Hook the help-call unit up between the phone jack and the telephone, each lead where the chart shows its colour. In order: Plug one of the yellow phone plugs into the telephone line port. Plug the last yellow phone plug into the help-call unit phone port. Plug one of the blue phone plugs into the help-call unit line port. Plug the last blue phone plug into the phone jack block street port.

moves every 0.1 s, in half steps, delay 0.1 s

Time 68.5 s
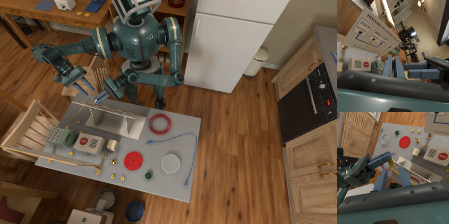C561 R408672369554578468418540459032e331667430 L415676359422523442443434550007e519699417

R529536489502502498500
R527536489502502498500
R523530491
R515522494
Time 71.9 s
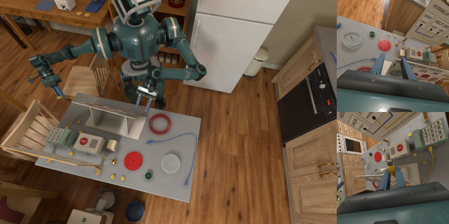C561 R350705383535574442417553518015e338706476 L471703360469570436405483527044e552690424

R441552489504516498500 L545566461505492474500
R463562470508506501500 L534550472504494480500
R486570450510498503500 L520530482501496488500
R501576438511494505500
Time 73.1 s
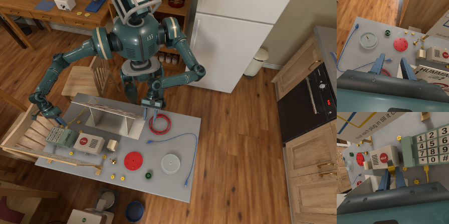C561 R344744354542582460414549510015e333701452 L480716352486577437402500521044e551690424

R517506472495468489500
R517506474495466487500
R515506474495466487500
R513506473495468489500
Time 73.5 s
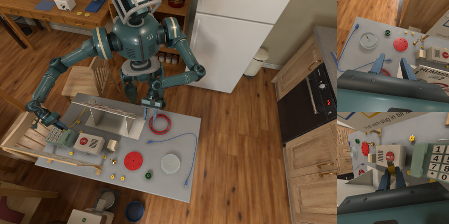C561 R348745348558575470419557487015e334698439 L480716352486577437402500521044e551690424

R513504475495468489500
R515504476495470489500
R513504477495474491500
R510502483496480496500
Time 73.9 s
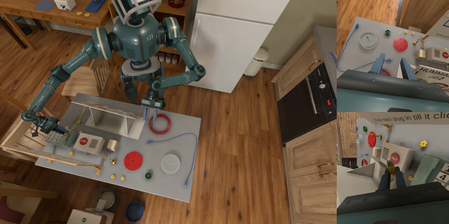C561 R351746342570569482430563467015e341700423 L480716352486577437402500521044e551690424

R507500489498486498500
hold
hold
hold
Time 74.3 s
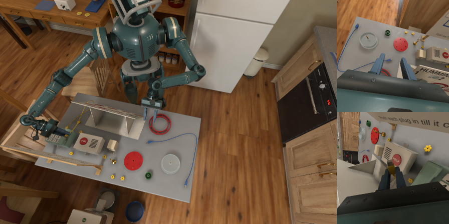C561 R353747341573567487434564460015e346700414 L480716352486577437402500521044e551690424

hold
hold
Re492488501
Re488478503
Re488476501
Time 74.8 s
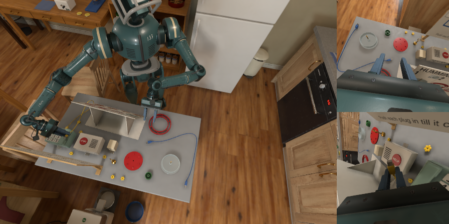C561 R353747341573568487434563460015e345699415 L480717352486577437402500521044e551691424

R500500502500500498500e490478501
Re492480499
Re492480499
R500500500e494480499 L500500500
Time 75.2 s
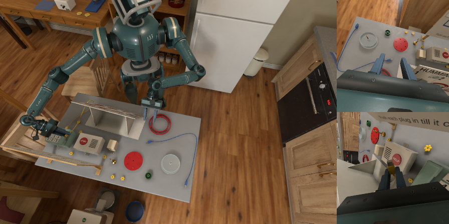C561 R353747341573567487434564460015e343694415 L480716352486577437402500521044e551691424

Re494480497
R500500500e496480498
Re496480496
R500500502
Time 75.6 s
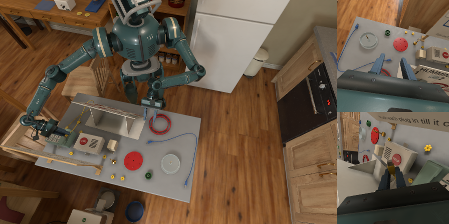C561 R353747340573567487434564460015e342690414 L480717352486577437402500521044e551691424

Re496484496
hold
R498500500e501482494
Re501482492
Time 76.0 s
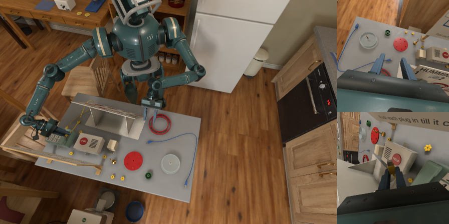C561 R353747341573567487434564460015e341687414 L480717352486577437402500521044e551691424

hold
Re501486494
hold
Re503482492
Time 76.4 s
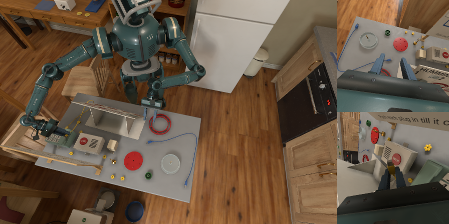C561 R353747340573567487434564460015e342683412 L480717352486577437402500521044e551691424

R498502502
Re505484493
R500502502
Re505484493
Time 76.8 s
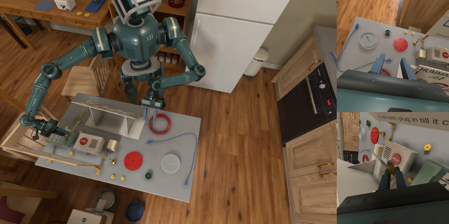C561 R353747340573567487434563460015e342680410 L480717352486577437402500521044e551691424

hold
R500500500
hold
hold
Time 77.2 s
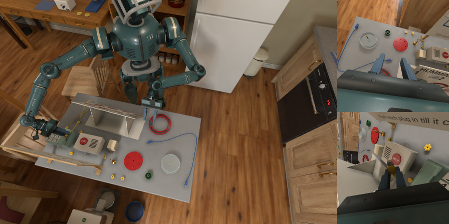C561 R353747341573567487434564460015e343678409 L480717352486577437402500521044e551690424

R507504505505504505500
R517510510509506509500
R528514515512510516500
R538518521516514522500
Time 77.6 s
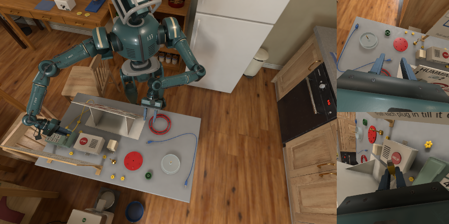C561 R355748342569571488430562465015e341676411 L480717352486577437402500521044e551690424

R544518523519514524500
R545520525521514527500
R548520524521516527500
R548520524519518526500
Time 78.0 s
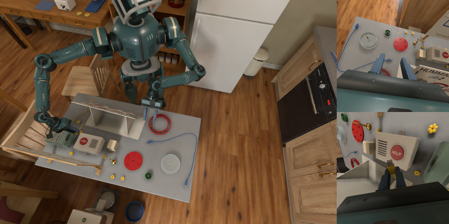C561 R365753347553585493416551482015e337672418 L480717352486577437402500521044e551690424

R545520525521516527500
R545520525521516527500
R545518525521516527500e515500478
R547518528523518527500e521504472
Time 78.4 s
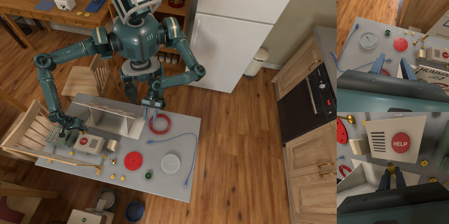C561 R375757353534594501406534500015e337670416 L480717352486577437402500521044e551690424

R545518527523518527500
R545518527521516527500
R541522525519514526500
R536528522518514522500e537510456
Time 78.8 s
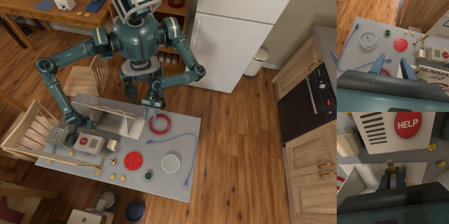C561 R385761359515598514402513515015e342671409 L480717352486577437402500521044e551690424

R528540517514510516500e534520464
R519550512509506509500
R507552507504504504500
R502548502
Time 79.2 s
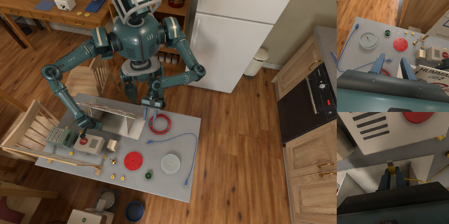C561 R390771362506597523403500522015e350674400 L480716352486577437402500521044e551690424

R500536500
R500522498
R500510498
R500504500
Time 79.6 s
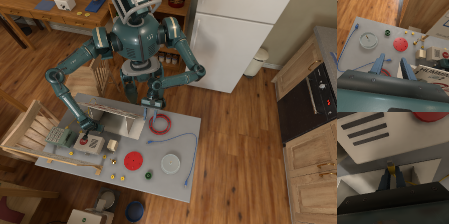C561 R390778362505597522403500523015e353678398 L480717352486577437402500521044e551690424

hold
R500502500
hold
hold
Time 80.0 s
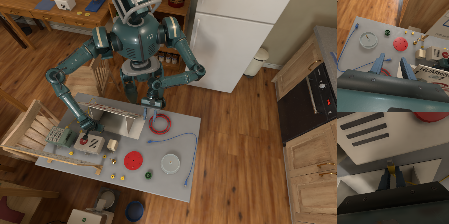C561 R390778362505597522403500523015e353678398 L480717352486577437402500521044e551690424

R503500490500498500500
R504502480
R503504474500498502500
R501504474
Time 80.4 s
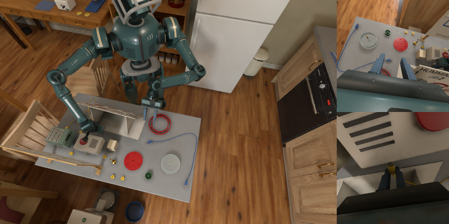C561 R391779359505597522402500522015e355679397 L480717352486577437402500521044e551690424

R499502478498498500500
R496500479
R494500479
R495500475
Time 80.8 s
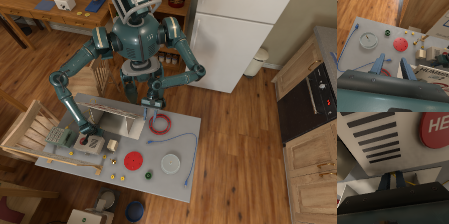C561 R391779355505597522402500521015e358680395 L480716353486577437402500521044e551690424

R495500475
R495500473
R496500483
R497500490
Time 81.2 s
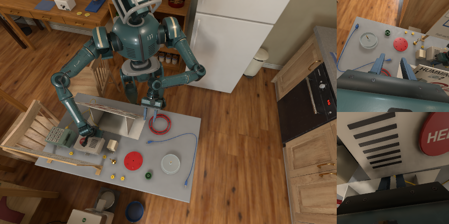C561 R390779353505597524402500521015e360681393 L480716353486577437402500521044e551690424

R498500496
R502500502
R502500504
hold
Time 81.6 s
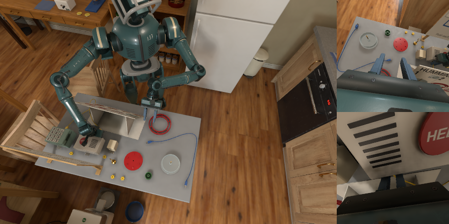C561 R390779353505597522402500521015e359681394 L480717352486577437402500521044e551690424

hold
R502500504500500500519
hold
hold
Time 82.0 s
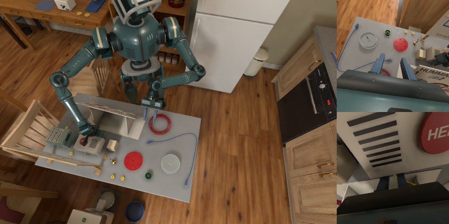C561 R391779354505598522402500521024e358680394 L480717352486577437402500521044e551690424

hold
hold
hold
R500492500 L510502503502500500500
R500478500 L523504509506498499500
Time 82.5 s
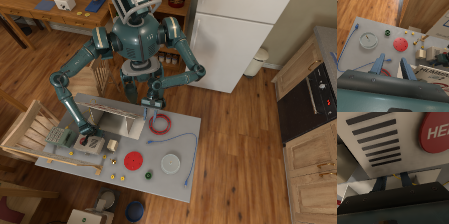C561 R391779354505598521402500521034e358680394 L480717352486577437402500521044e551690424

R504458498500500500506 L544508517508498497500
R513438495 L565510526512498497500
R525424491e496464498 L581514532516498498500
R542418485 L589516535516498498500
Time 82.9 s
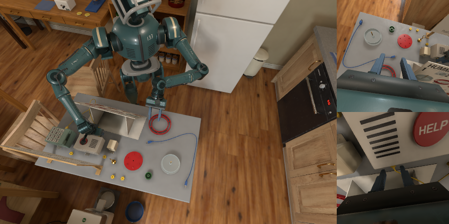C561 R392770353505598521402500521040e356676396 L489718356488581442402500520044e557690428

R555418480502500498500 L591518535519496496500
R563416477 L593516535519496496500e553486548
R567416476500500498500 L592516537519498496500
R568416474 L592516537519498496500
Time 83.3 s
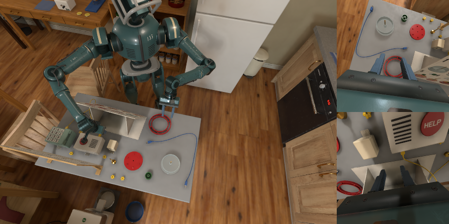C561 R403752349506597522402501521040e359669393 L509722364491588453402500518044e569689438

R568416474500500498500 L592516537519496496500
R568416474 L591516535519496496500
R571420480500498496500 L589516535519498496500
R576424489499498490500 L585514534516498498500
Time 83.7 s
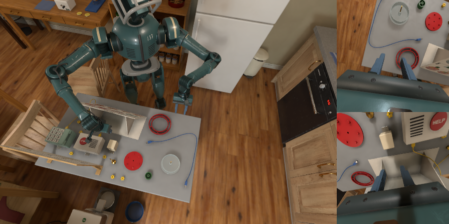C561 R417733344507597522402502521040e367662388 L529725372494594465401500515044e578687449

R580432505500496484500 L571512528514498498500
R586440524501494476500e512482497 L552508520510498497500
R592446539500492470500e502484502 L531504512506498499500
R595448547498492466500 L513502506
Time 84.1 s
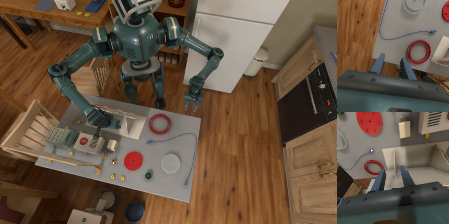C561 R435718345517596522402514517040e373658386 L544728378496597475401500514044e583685457

R595448549498492466500 L504500500
R593450549500490464500
R595450549500490464500
R595450549500490464500
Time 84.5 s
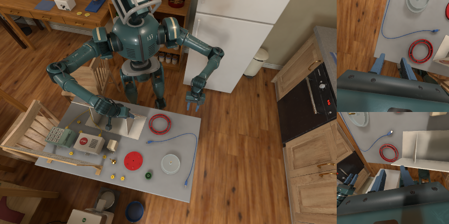C561 R456706356540589523408538510040e372657386 L546728379496597476401500514044e583685458

R593450551500490466500
R587452548500492468500e517504492
R574458539499494472500e519500492
R553470528501494478500e511504495
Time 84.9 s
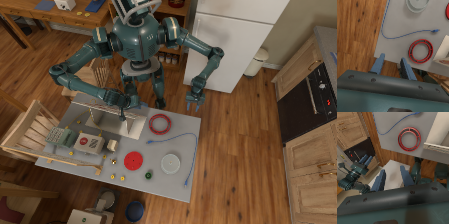C561 R476695367559576527420560504040e375658385 L546728379496597476401500514044e583685458

R532482518500496486500
R513492508
R504498500500500498500
R500500500
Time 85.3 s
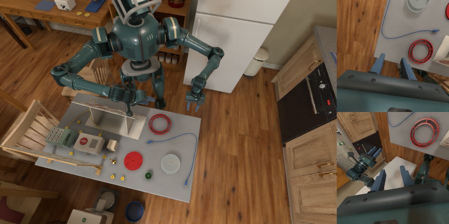C561 R484691372566570528427568502040e377658384 L546728379496597476401500514044e583685458

hold
B500501499
B500503495
B499507488
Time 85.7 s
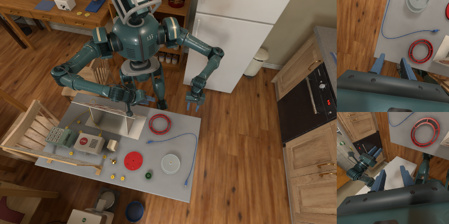C561 R484691372566569528427569502040e377658384 L546728379496597476401500514044e583685457

B499510481
B499514475
B499517469
B498520464
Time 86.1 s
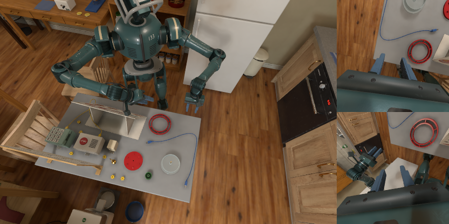C561 R481691372568569524428569506040e376658390 L544728376495597477402500519044e586685452

B498523458
B499526453
B499528449
B498530445
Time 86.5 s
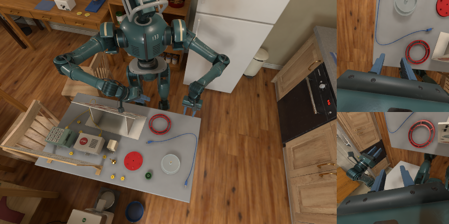C561 R476691373570569516429569515040e374658404 L539728369492597477405500531044e590685439

B498533440
B498535436
B499536435
B499537433
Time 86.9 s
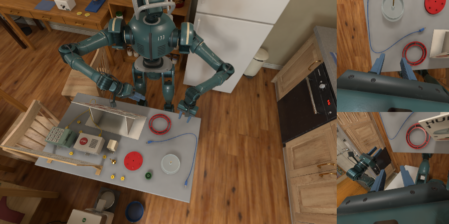C561 R470691375572569503433569527040e375658424 L531728360488597479412500548044e593685420

B499538430
B498539429
B498539429
B498539430
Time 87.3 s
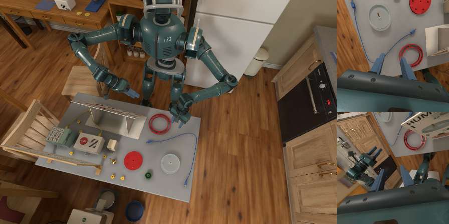C561 R462691379571569488440569541040e380658447 L519728351484597482424500565044e592685397

B499539430
B499537432
B499536434
B498535435
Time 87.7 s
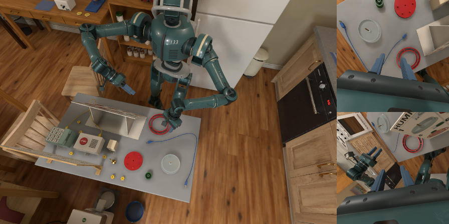C561 R456691384567569473450569552040e390658468 L506728345481597486440500580044e587685375

B498534438
B498532443
B499529447
B499527450
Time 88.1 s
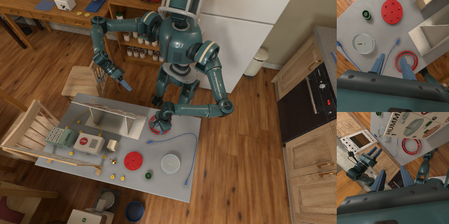C561 R452691391560569461461569561040e402658486 L493728343479597490456500590044e579685357

B499524456
B498521462
B498518467
B499515472
